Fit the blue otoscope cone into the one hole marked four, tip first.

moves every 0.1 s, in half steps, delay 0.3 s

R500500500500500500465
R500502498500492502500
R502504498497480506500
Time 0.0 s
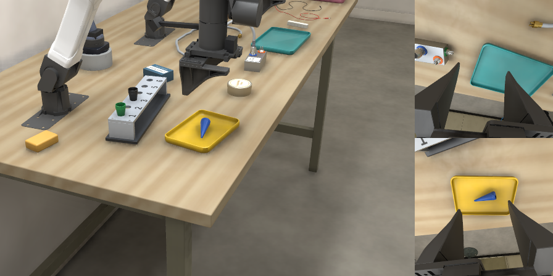C529 R496622525498600502533498594075 L543624664499600499532502595075

R504506497495458509500
R510510497492432513500
R516516500492410517500
R520522503489394519500
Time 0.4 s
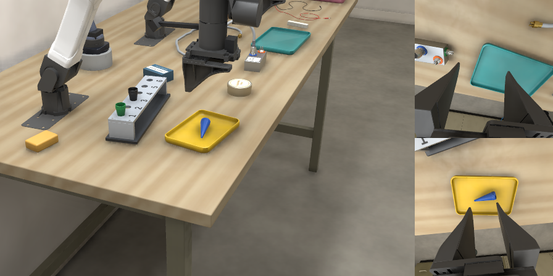C529 R495622526498600502531499595040 L543624664499600499532502595075

R518528500489388519500
R519534496488384517500
R519532492486382514500
R517528492486382514500
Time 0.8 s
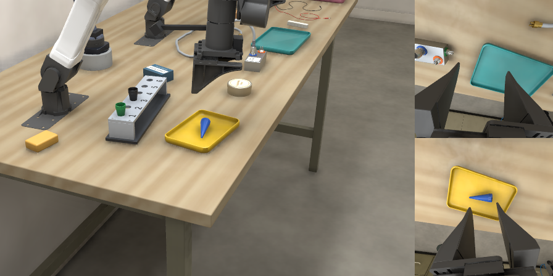C529 R497624527493600498497502600040 L543624664499600499532502595075

R519522492484380512500
R527508493485380506500
R531502494483380504500
R533498496486382502500
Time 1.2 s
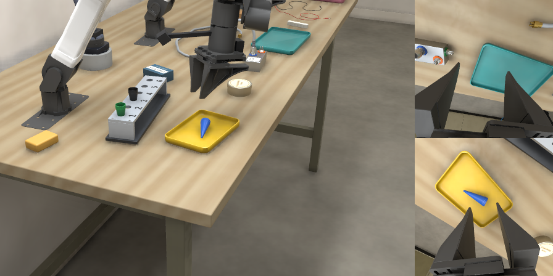C529 R499628528489599489450504587040 L543624664499600499532502595075

R533500496486390502500
R529506496486402502500
R523510495488420502500
R519508496490442501500
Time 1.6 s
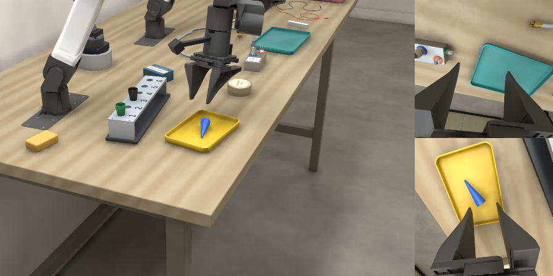C529 R500632529491598481414502552040 L543624664499600499532502595075

R517500496492460497500
hold
hold
hold
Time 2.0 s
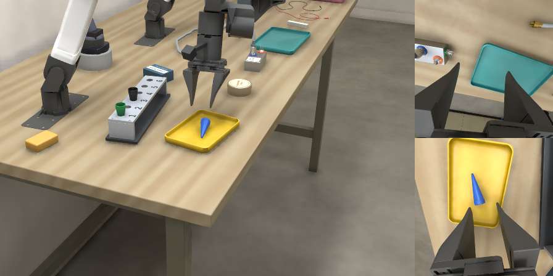C529 R501635529494597475402499520040 L543624664499600499532502595075

R508486499
R508492497495496495500
R509500495495500495500
R507514495494502497500
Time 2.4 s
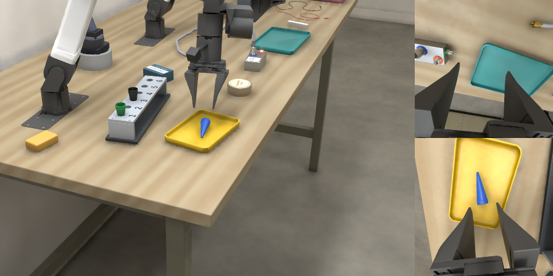C529 R503636529497597475401500514040 L543624664499600499532502595075

R503532494494504501500
R501546490494506501500
R496560485
R494568483
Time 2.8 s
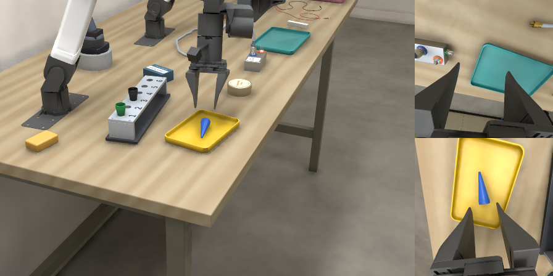C529 R503636529498597474401502514040 L543624664499600499532502595075

R494562483
R498548484
R500536484
R500526484496502501500
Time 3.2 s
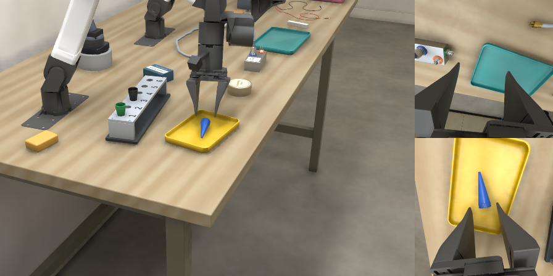C529 R503642528497596474401501515040 L543624664499600499532502595075

R498522486
hold
hold
R490518487
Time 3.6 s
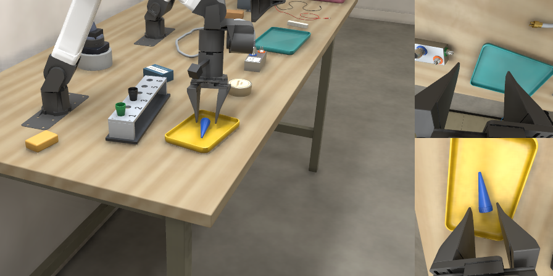C529 R504645528498596474401502516040 L543624664499600499532502595075

R488520484496502503478
hold
hold
hold
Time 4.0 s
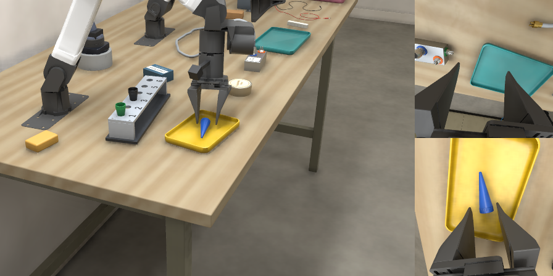C529 R504645528498596474401502516040 L543624664499600499532502595075

hold
R489516489497502504496
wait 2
R489496490
R489476494500508500500
R484448502506524485500
R481422510513544465500
R479400519518564444500
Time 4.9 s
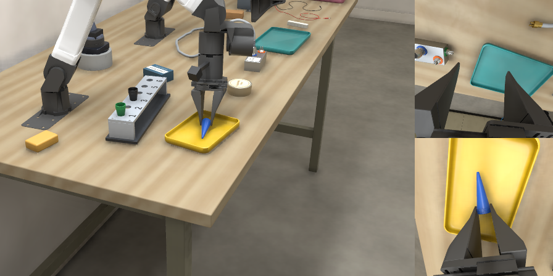C529 R504646527498596473401502516020 L543624664499600499532502595075

R478392525520576428500
R466404530520584422500
R457426533522588422500
R451446534522590422500
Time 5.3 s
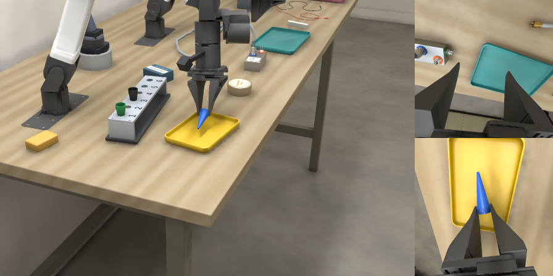C529 R502637528507597476406514530020 L543624664499600499532502595075

R449454534521592420500
R451454536519592418500
R453456534519592416500
R452460530519594414500
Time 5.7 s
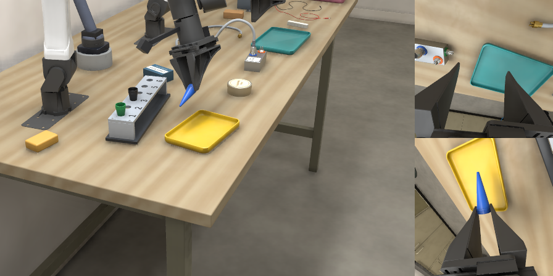C529 R495625532531592477431538562020 L543624664499600499532502595075

R446466523519596414500
R437472520519600414500
R429478519519602414500
R427480515521604414500
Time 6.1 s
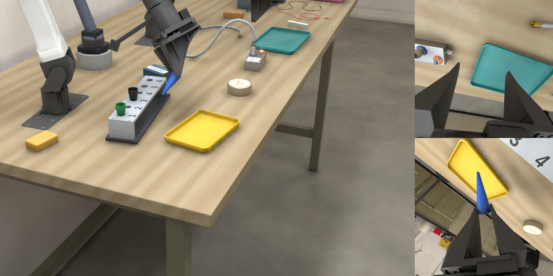C529 R488620537549582471468548581020 L543624664499600499532502595075

R428484511522602412500
R430486507521600414500
R436490508519596416500
R445490505516584423500
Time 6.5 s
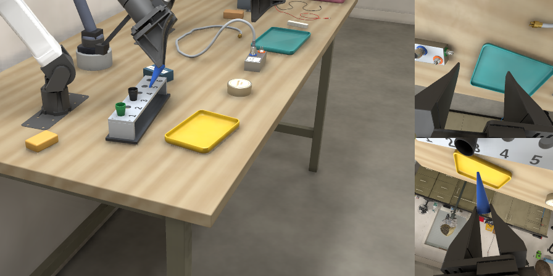C529 R479617542563565457517542589020 L543624664499600499532502595075

R456490500511572433500
R468486496
R479478493504536458500
R489478492
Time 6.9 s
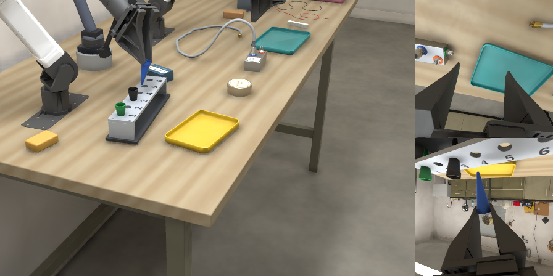C529 R470617548561549438562519576020 L543624664499600499532502595075

R495480493501514478500
R503482496
hold
hold
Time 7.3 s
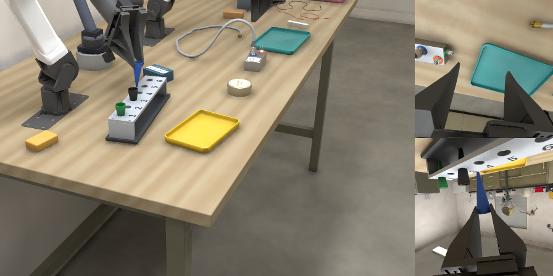C529 R466618548557542429575508565020 L543624664499600499532502595075

R514486502
R518492500499498492500
R517506496
R515520494
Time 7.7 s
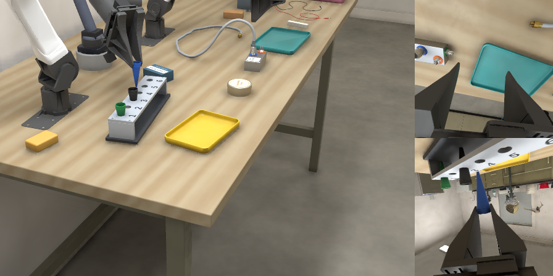C529 R465617547556541428578505563020 L543624664499600499532502595075

R509534491499498492500
R504546488499500494500
R505550493499500492500
R507550495502500488500
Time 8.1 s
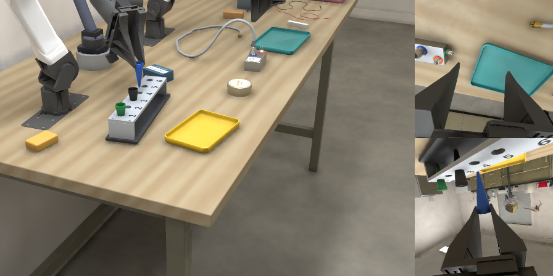C529 R467618547557541428578503563020 L543624664499600499532502595075

R507546495
R507540495499500492500
R509530495
R509520495
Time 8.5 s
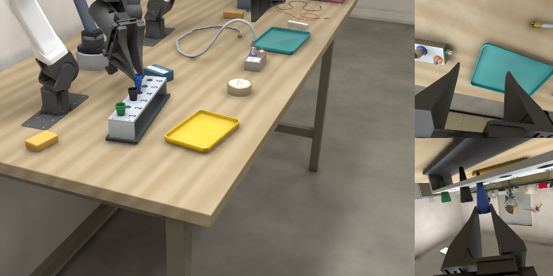C529 R466626546557541429578502563020 L543624664499600499532502595075

hold
R505506493
hold
hold
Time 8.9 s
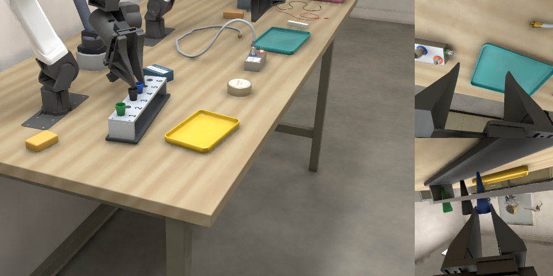C529 R466630546558540429578499563020 L543624664499600499532502595075

R505506493496502497500
hold
R500500500500500500500
hold
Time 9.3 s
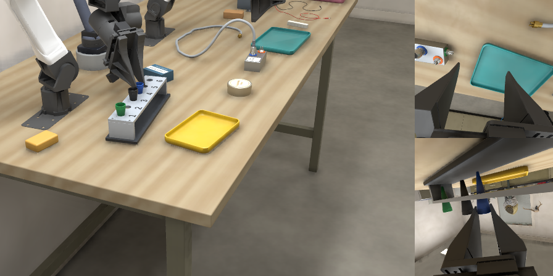C529 R466630546558540429577500563020 L543624664499600499532502595075

hold
hold
R500500500500500500520
hold
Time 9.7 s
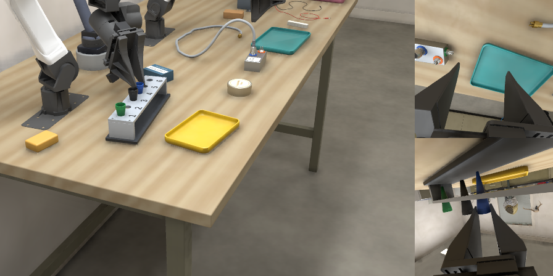C529 R466630546558540429577500563020 L543624664499600499532502595075

hold
hold
hold
R502496498498500500500
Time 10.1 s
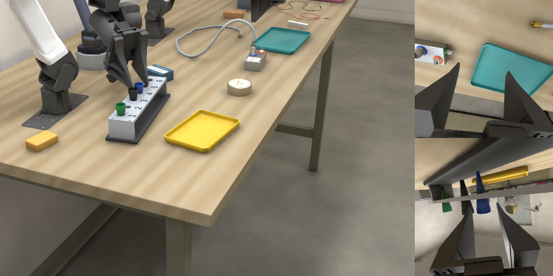C529 R466630547558540429577500563040 L543624664499600499532502595075

R505492495496502497500
R505474495
R507454495
R509428493
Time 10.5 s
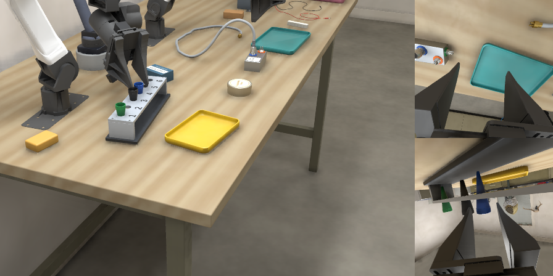C529 R466630546558540429577500563040 L543624664499600499532502595075

R513404492
R510392487497500496500
R505390480
R499406478
R495426477
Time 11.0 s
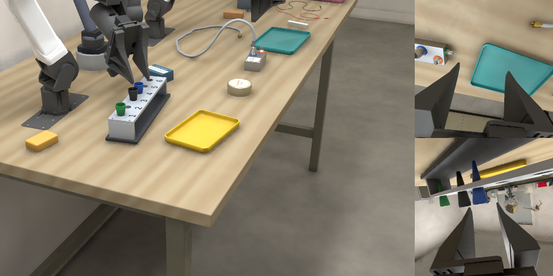C529 R468625547558540429578499563040 L543624664499600499532502595075

R495448479
R494466483
hold
hold
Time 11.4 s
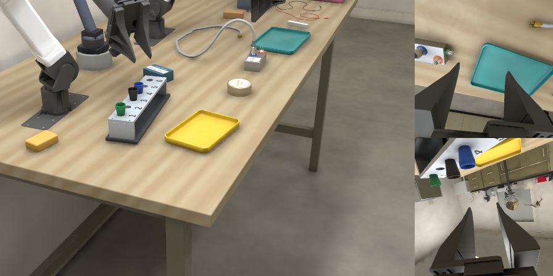C529 R469613546559540430578495563040 L543624664499600499532502595075

hold
hold
hold
hold
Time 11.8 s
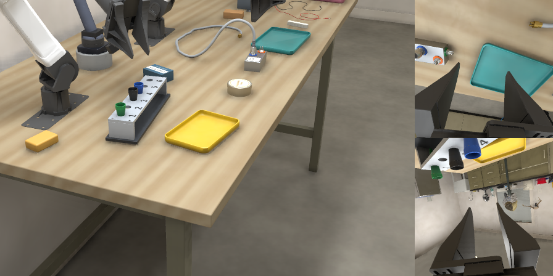C529 R468611545558540429577500563040 L543624664499600499532502595075

hold
hold
hold
hold
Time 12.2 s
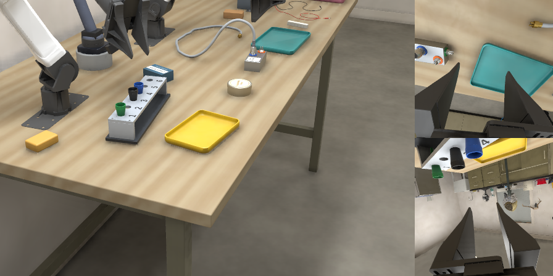C529 R468611545558540429577501564040 L543624664499600499532502595075

hold
hold
hold
hold
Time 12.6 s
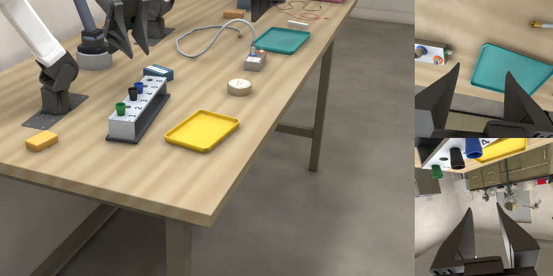C529 R468610545558540429577501564040 L543624664499600499532502595075

done
